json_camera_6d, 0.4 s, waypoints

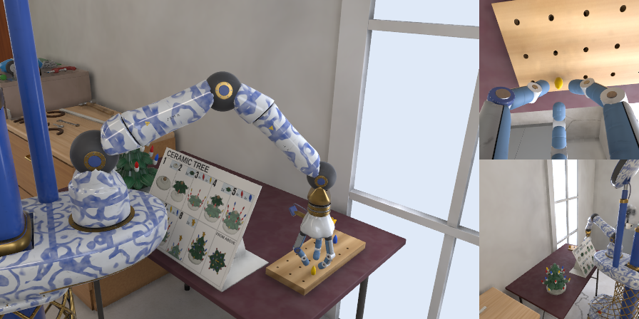R 205 275 1222, -1 93 37, 99 -6 16, 30, tips 0 -23 146, 20 11 147, -20 11 147. Base. Camera 1514, 1 -93 -37
{"arm": {"position": [0.205, 0.275, 1.222], "rotation": [-0.172, -0.368, 0.914, 0.985, -0.059, 0.162], "gripper": 0.030, "thumb": [0.000, -0.023, 0.146], "index": [0.020, 0.011, 0.147], "middle": [-0.020, 0.011, 0.147]}, "base": [0.000, 0.000, 0.000]}

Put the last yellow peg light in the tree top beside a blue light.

{"arm": {"position": [0.204, 0.299, 1.232], "rotation": [-0.181, -0.364, 0.914, 0.983, -0.054, 0.173], "gripper": 0.020, "thumb": [0.000, -0.017, 0.147], "index": [0.014, 0.008, 0.147], "middle": [-0.014, 0.008, 0.147]}, "base": [0.000, 0.000, 0.000]}
